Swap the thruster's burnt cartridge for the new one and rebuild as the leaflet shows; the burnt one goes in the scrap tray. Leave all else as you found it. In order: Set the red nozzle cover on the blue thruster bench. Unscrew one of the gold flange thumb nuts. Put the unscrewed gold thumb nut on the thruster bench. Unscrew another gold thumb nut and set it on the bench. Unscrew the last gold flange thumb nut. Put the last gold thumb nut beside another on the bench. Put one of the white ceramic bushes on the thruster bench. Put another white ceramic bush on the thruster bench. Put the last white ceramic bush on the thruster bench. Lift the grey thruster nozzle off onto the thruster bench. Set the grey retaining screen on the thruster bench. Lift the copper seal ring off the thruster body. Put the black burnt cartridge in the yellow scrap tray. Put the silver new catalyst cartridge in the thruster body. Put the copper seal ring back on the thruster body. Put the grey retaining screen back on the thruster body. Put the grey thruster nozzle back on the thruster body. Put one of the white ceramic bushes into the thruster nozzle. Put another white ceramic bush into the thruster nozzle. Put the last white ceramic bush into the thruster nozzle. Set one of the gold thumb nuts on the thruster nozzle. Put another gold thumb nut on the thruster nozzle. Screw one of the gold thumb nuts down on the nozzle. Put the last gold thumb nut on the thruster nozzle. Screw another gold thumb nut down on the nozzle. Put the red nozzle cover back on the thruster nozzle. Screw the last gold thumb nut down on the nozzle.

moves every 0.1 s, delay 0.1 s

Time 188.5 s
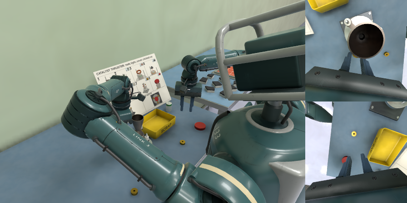C530 R539637457500600499401500516029e612581477 L472640419500600501535501406027e467567346

L522500513
L513499510
hold
hold
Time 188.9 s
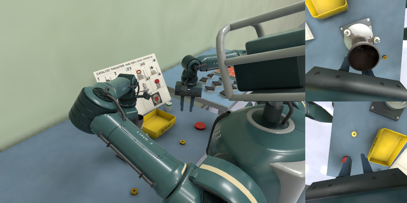C530 R539637457500600499401500516029e612581477 L478640422500600499535499406028e470567350

hold
hold
hold
R499501502
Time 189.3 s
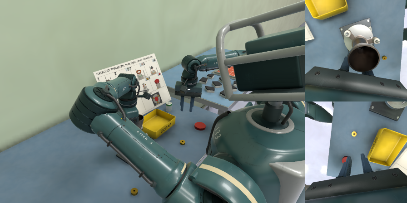C530 R539637457500600499401500516029e612581477 L478640422500600499535499407028e470567350

hold
R500501501
hold
hold
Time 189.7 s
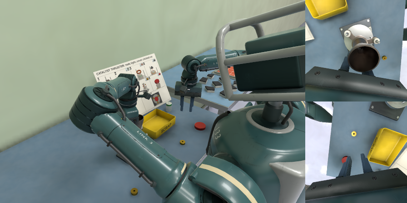C530 R539637457500600499401500516029e612581477 L478640422500600499536499407028e470567350

L501499498
L501499491
L490500487e495495487
L478500488
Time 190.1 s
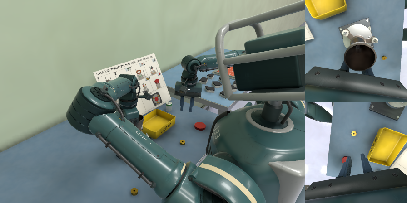C530 R539637458500600499401500516029e612581477 L478640421500600501535501406028e469566348

L479500496
L490500505
L509500512
L522500512
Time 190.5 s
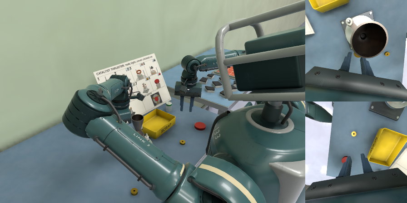C530 R539637457500600499401500516029e612581477 L472640420500600500535500406028e467566347

L522499506
L510499496
L491500488
L478500488
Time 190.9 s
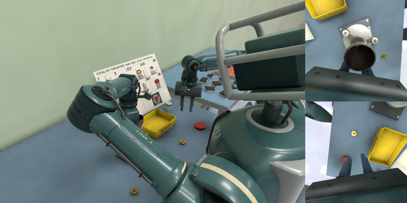C530 R539637458500600499401500516029e612581477 L477639421499600501535502406028e468565347

L480501495
L490501506
L508500513
L522500512e511495514
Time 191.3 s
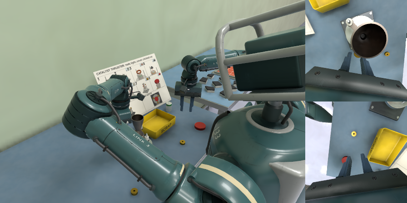C530 R539637457500600499401500516029e612581477 L473640420500600499535500406028e468567348

L522500506
L510499495
L491499488
L478500488
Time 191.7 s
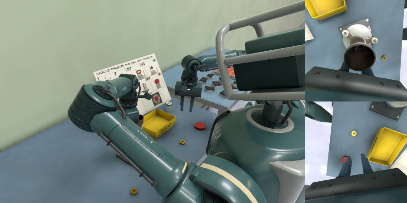C530 R539637458500600499401500516029e612581477 L477639420499600501535501406028e469565347

L479500496
L490500505
L508500512
L521500512
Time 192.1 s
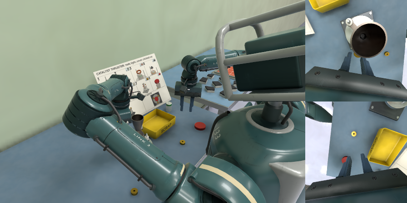C530 R539637457500600499401500516029e612581477 L473640420500600500535500406028e468567348

L521500506
L512499497
L498499493
L489498497
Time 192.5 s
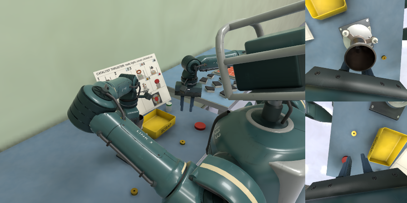C530 R539637457500600499401500516029e612581477 L478639421499600501535501406027e469565348

L490499500
hold
hold
hold
L500500500500500500489
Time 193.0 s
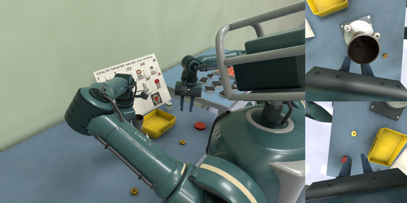C530 R539637457500600499401500516029e612581477 L475639420500600501535501406027e468566347

hold
hold
hold
L500499500500496500500
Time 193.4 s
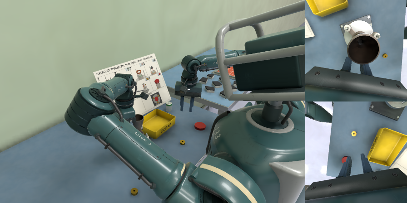C530 R539637457500600499401500516029e612581477 L475639420500600500535501406022e468566347

L500497500500488500500
L500496500500487500490
L500498500500493500500
hold
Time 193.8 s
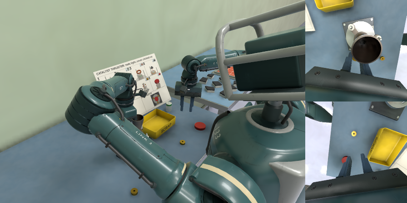C530 R539637457500600499401500516029e612581477 L475638420500600500548501412022e469565347

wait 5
R500500499
hold
hold
hold
L500492500e504494500
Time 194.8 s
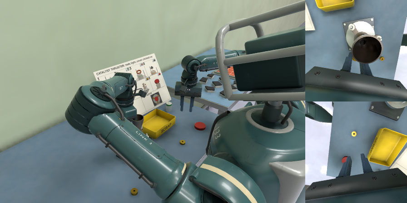C530 R539637457500600499401500516029e612581477 L475638420500600500548500412022e469565347

R498499500 L499485498
R490498497 L494485487
R478498493 L487491473
R464497488 L484501462
